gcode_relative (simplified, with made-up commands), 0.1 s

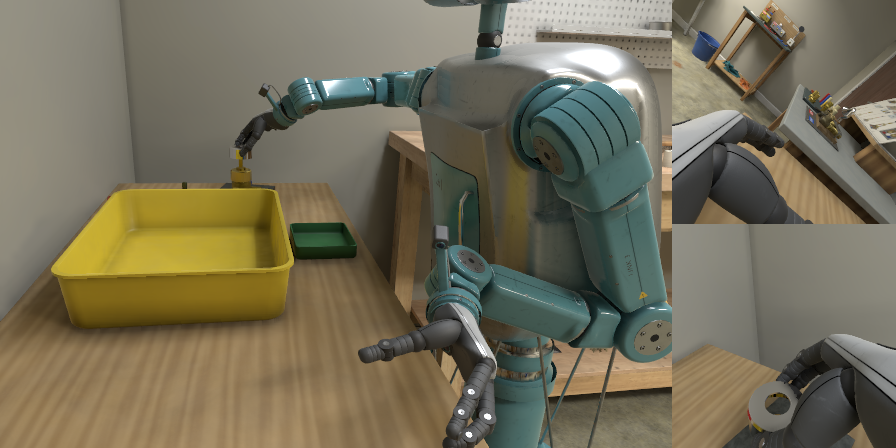R 511 -528 133, 63 9 -77, 14 -99 0, 53, tips 15 12 124, 21 80 125, 4 80 126. L 362 400 78, 88 46 -13, 47 -87 17, 96, tips 15 12 123, 21 -106 124, 4 -106 125. Base. Camera 522 797 390, -18 -93 -33, -98 18 4

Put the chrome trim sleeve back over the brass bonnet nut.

T1 G91 G1 X-0.1 Y0.2 Z-10.3 A0.0 B0.0 C0.0 S37.8
